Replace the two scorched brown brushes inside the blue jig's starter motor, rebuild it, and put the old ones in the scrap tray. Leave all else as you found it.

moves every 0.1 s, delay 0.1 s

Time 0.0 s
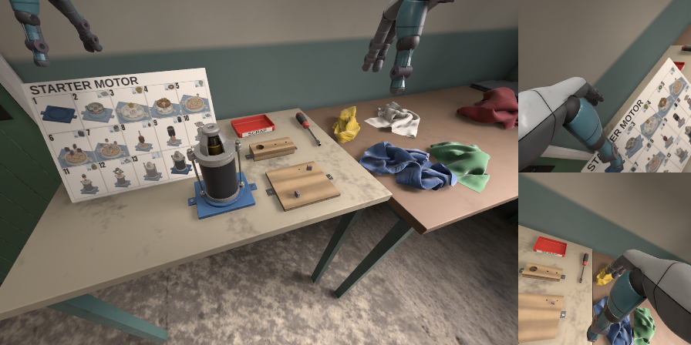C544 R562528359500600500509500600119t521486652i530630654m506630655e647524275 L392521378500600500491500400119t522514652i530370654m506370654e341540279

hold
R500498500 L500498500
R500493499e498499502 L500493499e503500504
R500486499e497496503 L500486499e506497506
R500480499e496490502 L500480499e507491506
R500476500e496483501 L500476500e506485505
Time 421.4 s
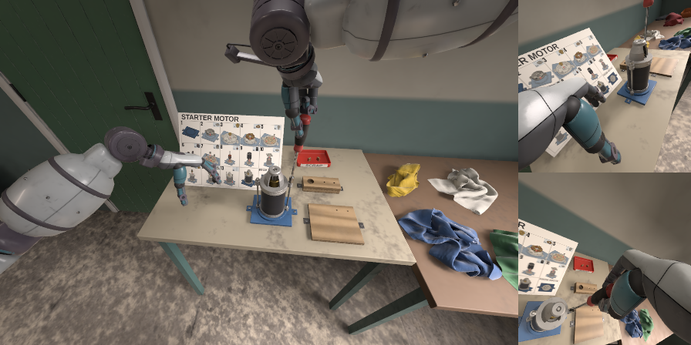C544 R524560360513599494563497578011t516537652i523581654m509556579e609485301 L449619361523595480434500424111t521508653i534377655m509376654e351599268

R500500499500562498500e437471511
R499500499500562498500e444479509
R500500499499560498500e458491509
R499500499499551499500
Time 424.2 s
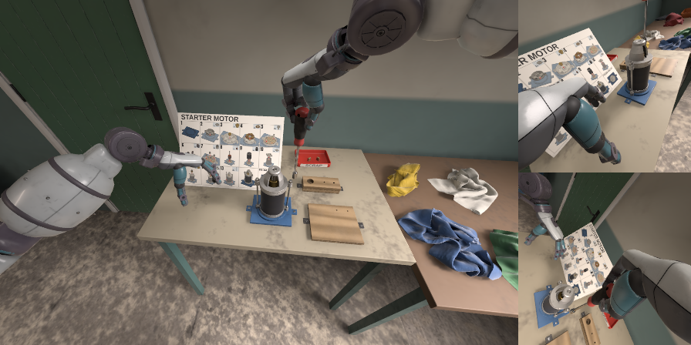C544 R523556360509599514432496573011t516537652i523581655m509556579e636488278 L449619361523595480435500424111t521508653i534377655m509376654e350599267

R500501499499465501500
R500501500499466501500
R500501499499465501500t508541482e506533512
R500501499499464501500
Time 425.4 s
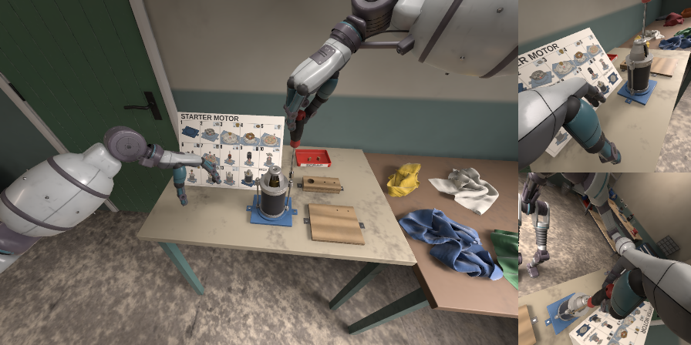C544 R523555358488599511412495452010t512538652i523581655m509556579e632515295 L449619361523595480434500424111t521508653i534377655m509376654e351599267

hold
hold
hold
hold
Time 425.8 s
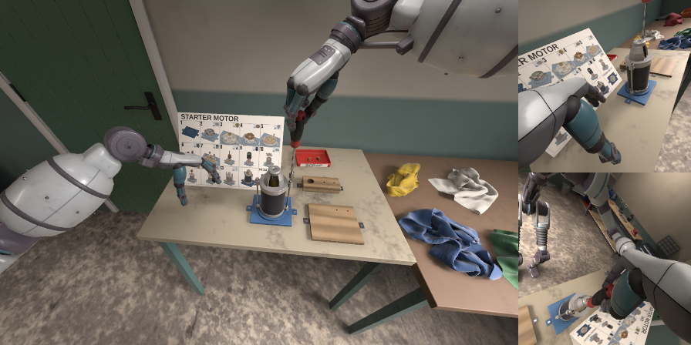C544 R523555358488599511412495452010t512538652i523581655m509556579e632515295 L449619361523595480435500424111t521508653i534377655m509376654e350599267

R500498499498500500500t513538485i507461483
R501497498496499500500t512532489i506466487m500500499
Rt511526492i504473490
R500499500t510520494i504478493
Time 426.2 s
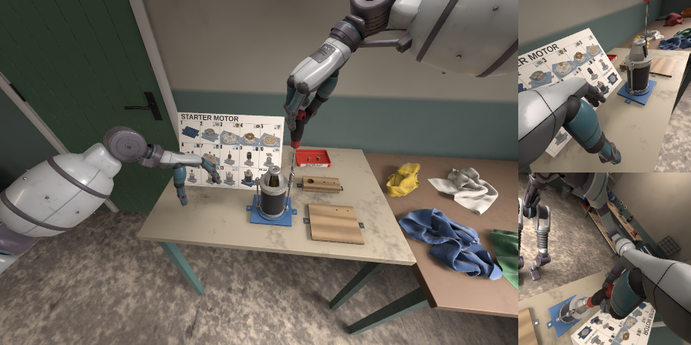C544 R523555358488599508413493451011t514537652i523581655m509556578e631515296 L449619361523595480435500424111t521508653i534377655m509376654e350599267

Rt508518495i503481494
Rt506516496i503484495
Rt504515497i502485496m500500501
Rt503514497i502486497
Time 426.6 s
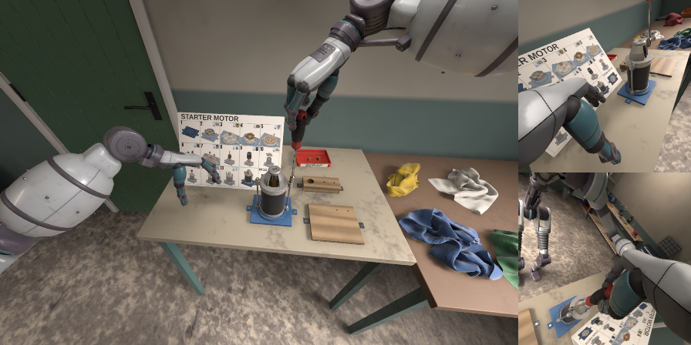C544 R523555358488599508413494451013t518535653i524581654m509556578e631515297 L449619361523595480434500424111t521508653i534377655m509376654e350599267

Ri501488497
R500500500t502513497
Rt503517496i502485496
Rt504527492i504475492m500499501
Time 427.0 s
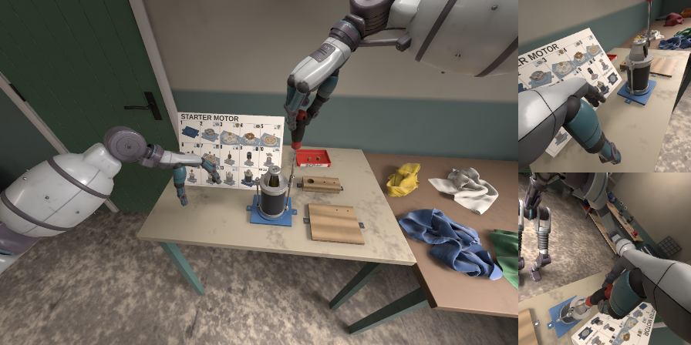C544 R523555358488599508413494451013t517535653i523581655m509556579e631515296 L449619361523595480435500424111t521508653i534377655m509376654e350599267

Rt505532489i505470489
Rt505533488i505468488
Rm500501499
hold
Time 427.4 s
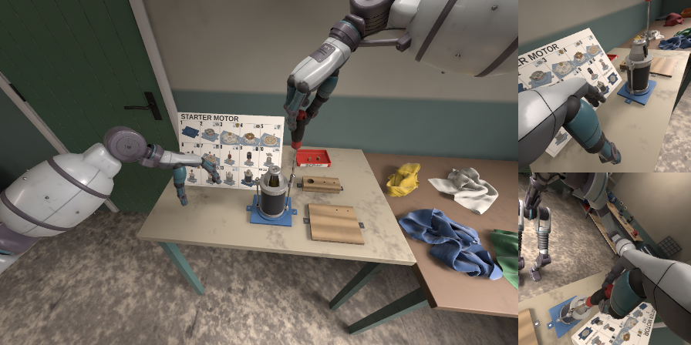C544 R523555358488599508413494451011t515536652i524581655m509555579e631515296 L449619361523595480435500424111t521508653i534377655m509376654e350599267

Rt508532489
hold
hold
R501502500501500502500
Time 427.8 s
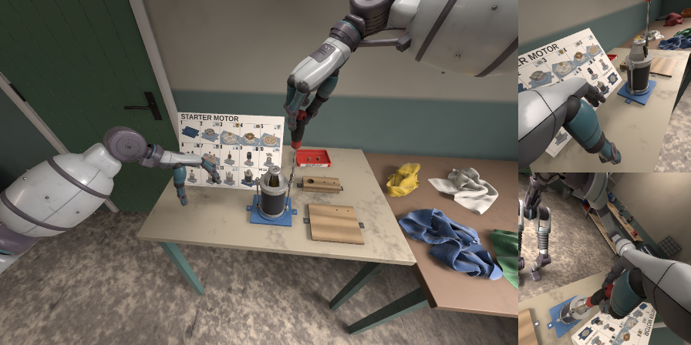C544 R523555358488599508413494451012t515537652i524581655m509556578e631515296 L449619361523595480435500424111t521508653i534377655m509376654e350599267

R501503500503500503500
R502505500
R501504500
R499506500
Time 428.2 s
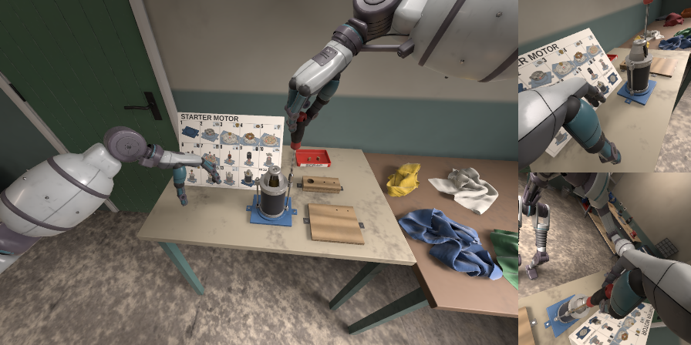C544 R523556358486598510413493451012t515537652i524581655m509556578e633517295 L449619361523595480435500424111t521508653i534377655m509376654e350599267

R499508500e501500499
hold
hold
hold
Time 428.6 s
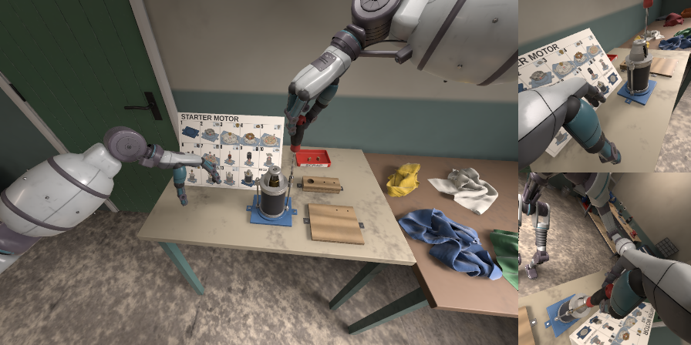C544 R523558358486598511413493451011t515537652i524581655m509556578e633517295 L449619361523595480435500424111t521508653i534377655m509376654e350599268

hold
R499502501500520500500
R499503501500539500500e523487472
R500502500500538501500
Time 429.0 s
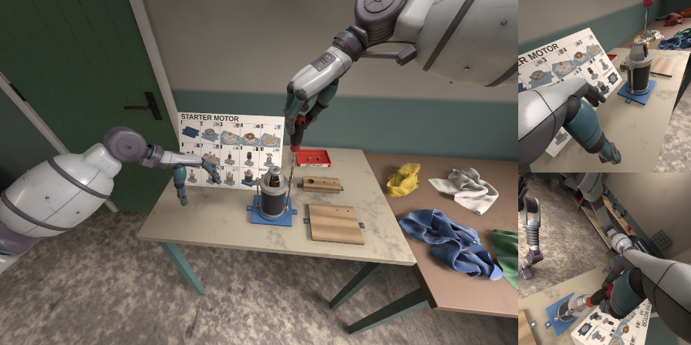C544 R523559359490599513403493475011t514537652i524581655m509556578e638515290 L449620361523595480435500424111t521508653i534377655m509376654e351599267

R501502499501520501500
R500502501501507501500
hold
Rt510532489
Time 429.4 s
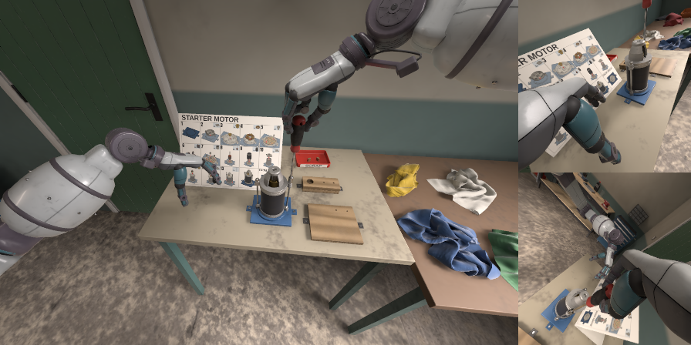C544 R523559359491598516401492493011t514537652i524581655m509556578e640514286 L449620361523595480435500424111t521508653i534377655m509376654e351599267

hold
R501502499500507500500e502494495
R500502500500520500500
R499502501500531500500e504472482
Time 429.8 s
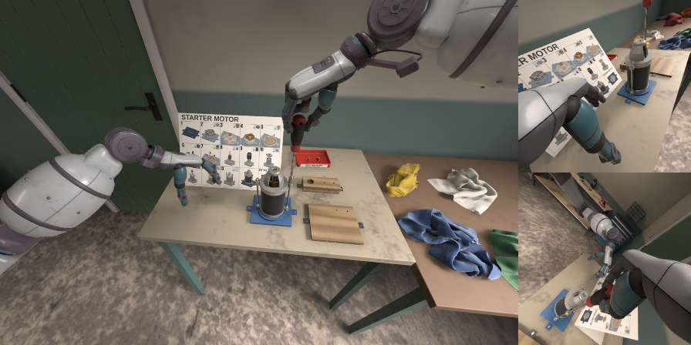C544 R523559359493598516400492505012t515537652i524581655m509556578e641510284 L449620361523595480435500424111t521508653i534377655m509376654e350599267

R499502501500535500500
R500502501501534500500
R500502501501532500500e493465488
R500502502501532500500
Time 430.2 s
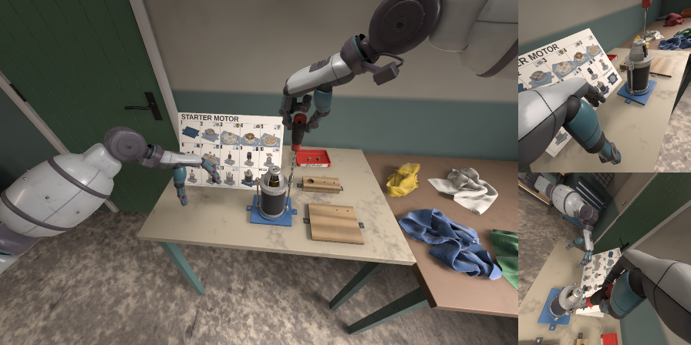C544 R523558359500598517411492545012t515537652i524581655m509556578e641500279 L449619361523595480435500424111t521508653i534377655m509376654e350599268

R500502502501532500500e491485502
R499502501501534499500e493506514
R500502502501537499500e490519525
R500502503501539500500e484518530
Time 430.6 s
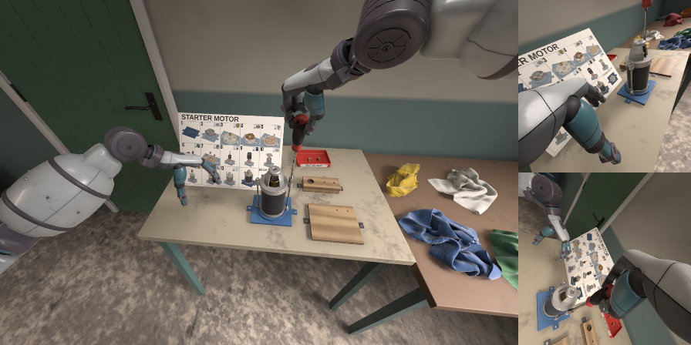C544 R523559360509599514445493583012t515537652i524581655m509556578e637496282 L449619361523595480435500424111t521508653i534377655m509376654e350599268

R500502503501529500500
R499501501501515499500
hold
hold
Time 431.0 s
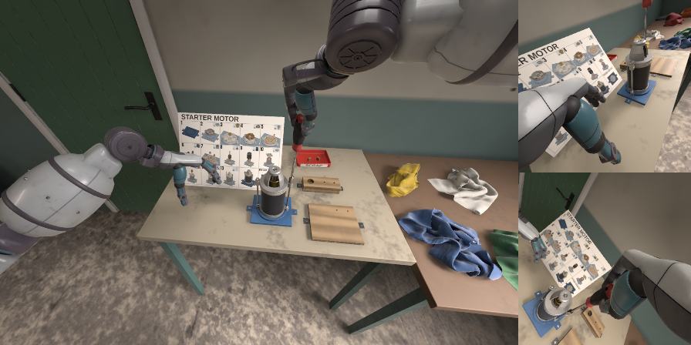C544 R523559360513598512469492595012t515537652i524581655m509556578e633497287 L449619361523595480434500424111t521508653i534377655m509376654e351599267

R501502501500521500500
R501502502500542500500
R497502502500556499500e442474538
R497502502500561498500e433474539
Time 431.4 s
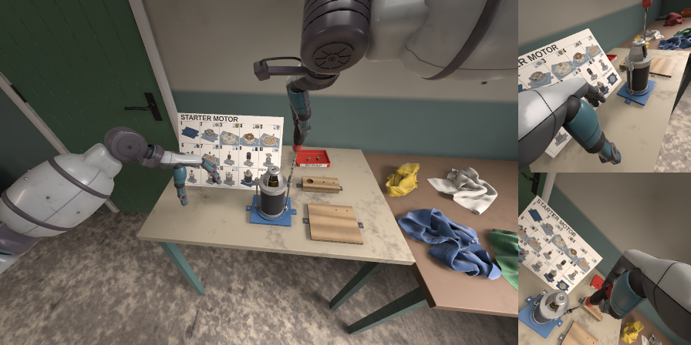C544 R523559360515599504516494599012t515537652i524581655m509556578e620492296 L449619361523595480434500424111t521508653i534377655m509376654e350599268

R498502502500563498500e426465531
R501502501500562498500e424456519
R502501500501546497500e443467510
R501501500501522497500t511533489
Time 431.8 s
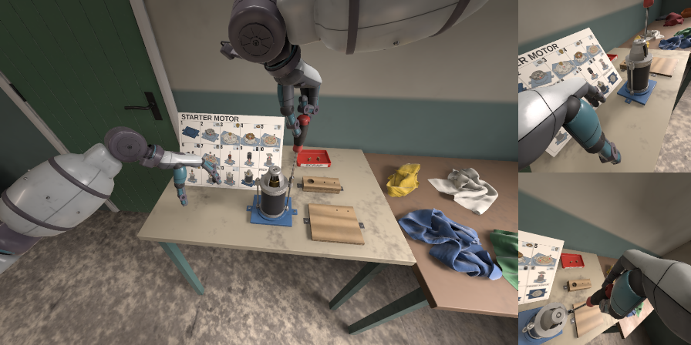C544 R523559360514599492579494561012t515537652i524581655m509556578e600481304 L449619361523595480434500424111t521508653i534377655m509376654e351599268

R501501500500506498500
hold
hold
R501502501500522500500e476486501
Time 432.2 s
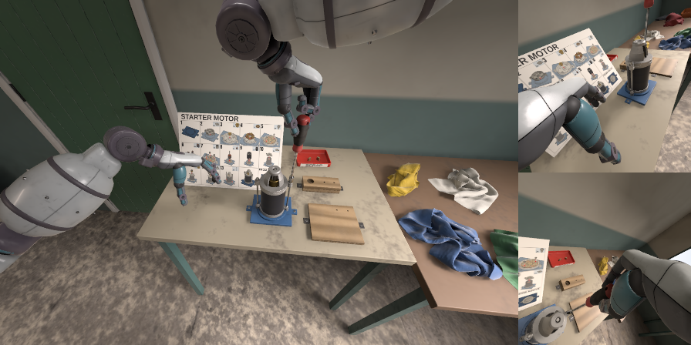C544 R523559359515598490585492553012t516537652i524581655m509556578e592477305 L449619361523595480435500424111t521508653i534377655m509376654e350599268

R500502501500544500500e457479503
R499502501500556499500e453483506
R499502501500556499500
R501502501500548499500e481506510
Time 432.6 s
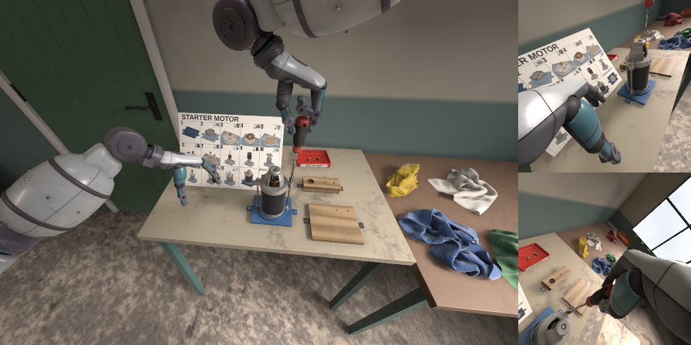C544 R523559359507598484600493497012t516537653i524581655m509556578e581472306 L449619361523595480434500424111t521508653i534377655m509376654e351599268

R502502500500540500500
R501502499499535500500e489499502
R500502499499526500500e485491497
hold
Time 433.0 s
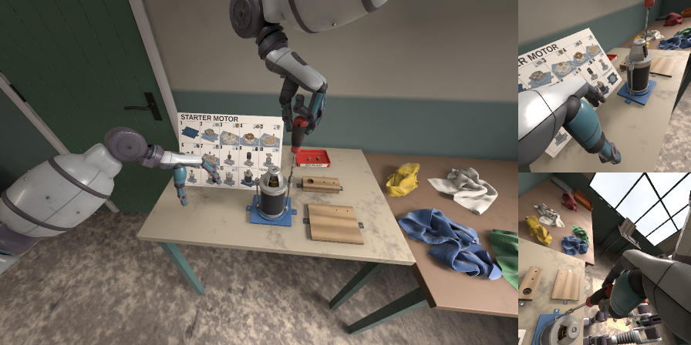C544 R523559359497598483583493445012t516537653i524581655m509556578e575473309 L449619361523595480434500424111t521508653i534377655m509376654e350599268

hold
R500502501500501500500
R502502501
hold
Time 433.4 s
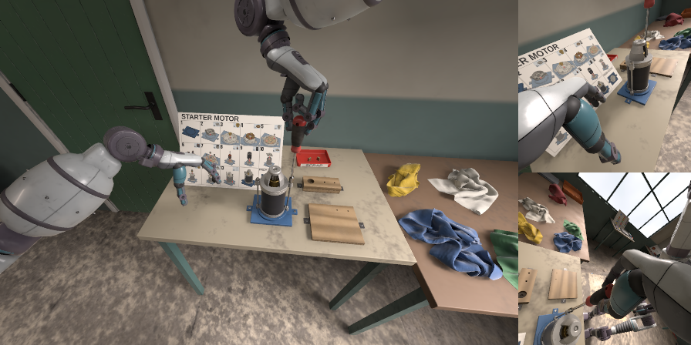C544 R523559359496598483580493440012t516537653i524581655m509556578e572470308 L449619361523595480435500424111t521508653i534377655m509376654e350599268

R500497500
R499490500
R500486500500485500500
R501489500500463500500e500487491
